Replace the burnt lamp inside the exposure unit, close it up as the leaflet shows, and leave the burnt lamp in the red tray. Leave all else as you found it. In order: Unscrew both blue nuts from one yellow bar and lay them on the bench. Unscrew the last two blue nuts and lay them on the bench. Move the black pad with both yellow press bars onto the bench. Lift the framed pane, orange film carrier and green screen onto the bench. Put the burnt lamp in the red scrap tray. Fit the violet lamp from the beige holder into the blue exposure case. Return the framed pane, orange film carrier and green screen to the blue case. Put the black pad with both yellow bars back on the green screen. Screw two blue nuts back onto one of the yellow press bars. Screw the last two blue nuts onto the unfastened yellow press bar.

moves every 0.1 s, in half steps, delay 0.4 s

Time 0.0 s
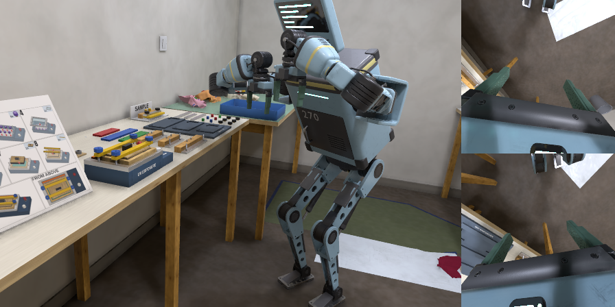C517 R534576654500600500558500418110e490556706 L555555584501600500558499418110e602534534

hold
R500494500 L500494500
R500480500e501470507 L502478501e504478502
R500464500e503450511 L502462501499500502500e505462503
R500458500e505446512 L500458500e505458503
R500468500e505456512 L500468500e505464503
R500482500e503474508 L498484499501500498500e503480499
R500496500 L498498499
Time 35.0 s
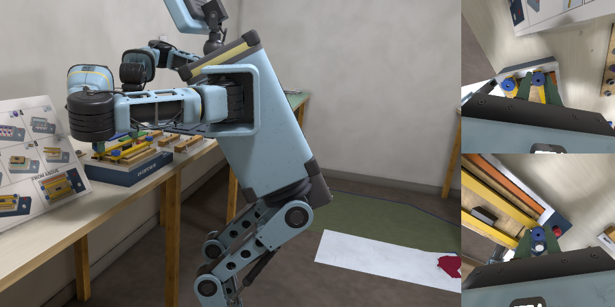C517 R420589567500600500430500571026e429522642 L406589522500600500417500556026e428546449

R499498502499388497500e500512504 L501500498502388501500
R499498502501388498500 L501500498502388501500
R499498502501388498500 L501500498501388498500e501496498
R499498502501388498500 L500500500501388498500
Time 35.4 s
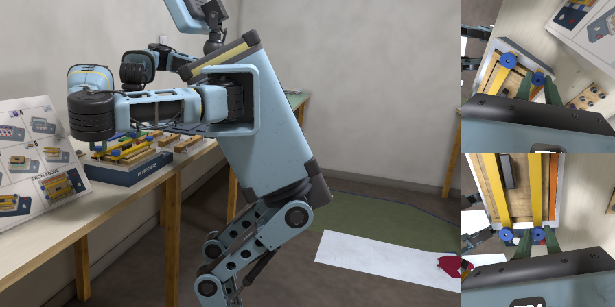C517 R420589567499600500400499494026e428525643 L406589522500600500403500474026e428546449

R499498502501390498500e499506502 L500500500501388498500
R499498502501390498500 L500500500501388498500
R500498500501388498500 L500500500501388498500
R500500500501388498500e499506497 L500500500503388499500e501498498
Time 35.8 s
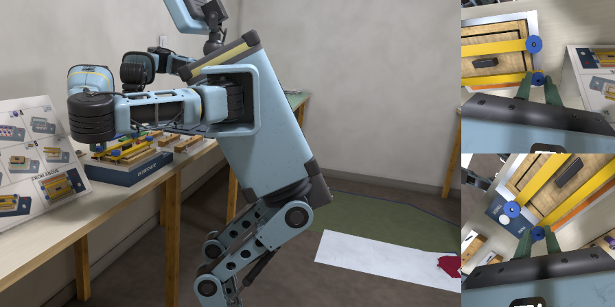C517 R420589567500600499440499420026e428528643 L406589521500600500456500410026e428546448

R500500500500388500500 L500500500500390500500
R500498500500388500500 L501498498500390500500
R500498500500390500500 L500498500500388500500
R500498500500390500500e500504500 L500498500500388500500e501498498
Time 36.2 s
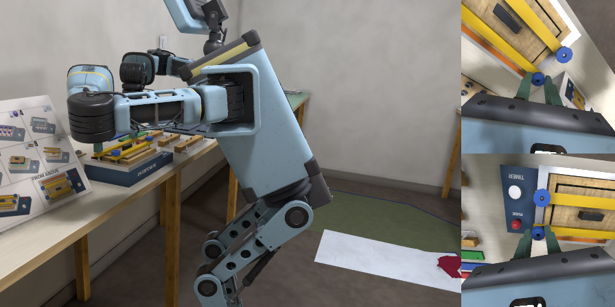C517 R420588567500600500530500405026e427530643 L405589521500600500549500413026e428546448

R500498500500418500500 L500498500500418500500
R500500500500464500500 L500498500500464500500
hold
hold
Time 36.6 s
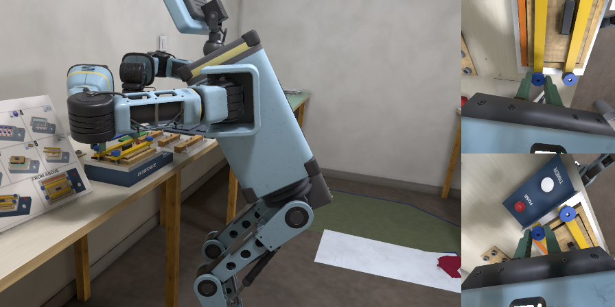C517 R420588567500600500592500460026e427532643 L406589521500600500598500480026e428546449

R500482504 L503480495502502501500
R502466517500504500500 L509464482502506501500
R507478551500512500500 L524474449500512500500
R511500582501520498500 L537492420498520499500
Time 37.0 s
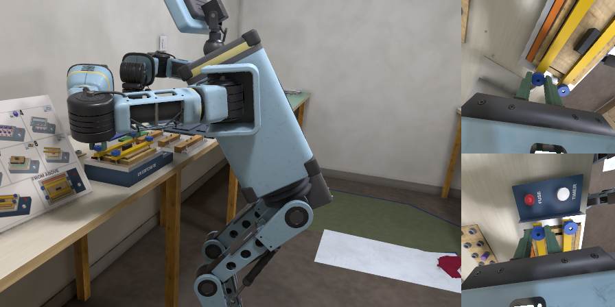C517 R420588567500600500597500475026e427532643 L406589521500600500600500496026e428546449

R514510598501526498500e544502593 L545500404498524499500
R514512602500526500500 L547502401500524500500
R514520600500524500500 L544516406500524500500
R512536590501522498500 L538538418498522499500
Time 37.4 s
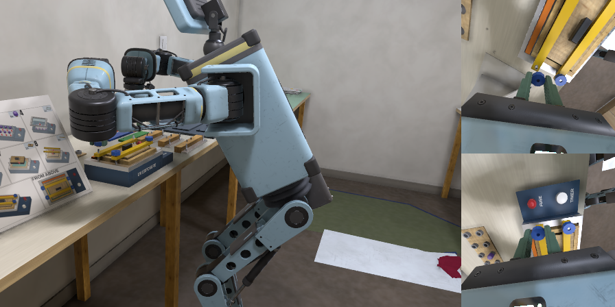C517 R421584575499600500595500469026e431531654 L409584514500600500599500489025e435544439

R505566555501514498500 L520570452498512499500
R501590519e508542511 L507596483
R500588504 L499596497e508524497
R500570500 L498580499
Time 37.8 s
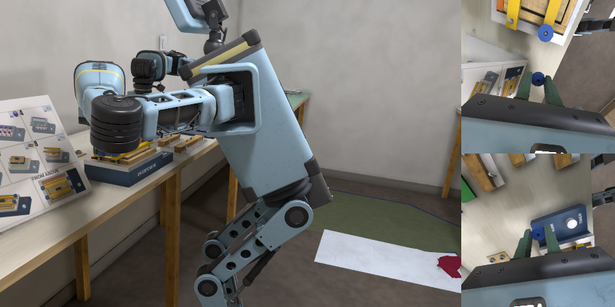C517 R424589599500600499586500450026e444534674 L420588491499600500595501469025e454545422

R500546500 L498552499
R500528500 L502534501
R500516500 L499518502
R500512500 L500512500
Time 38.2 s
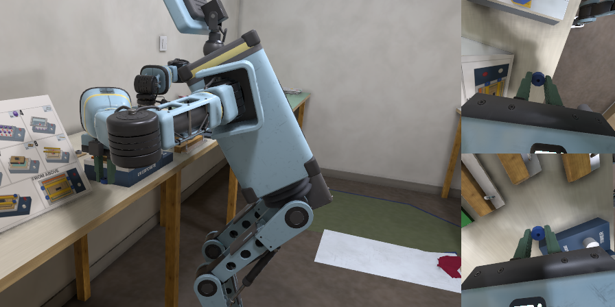C517 R424607602501600500585499448026e445543675 L421607488500600500595500467026e458550421

L500506500
L500502500
hold
hold
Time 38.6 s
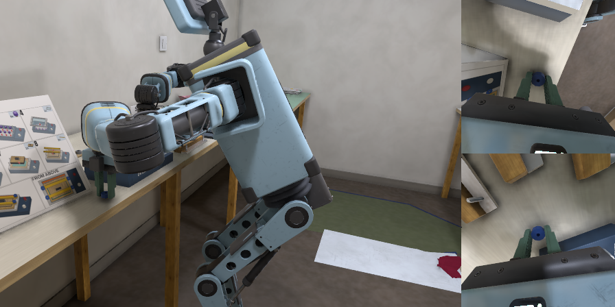C517 R424612602500600500585500448026e445545675 L421613489500600500595500467026e458552421

R500500500500500500514 L500502500500500500515
R500500500500500500512 L500502500500500500513
hold
hold
R500488500 L500486500
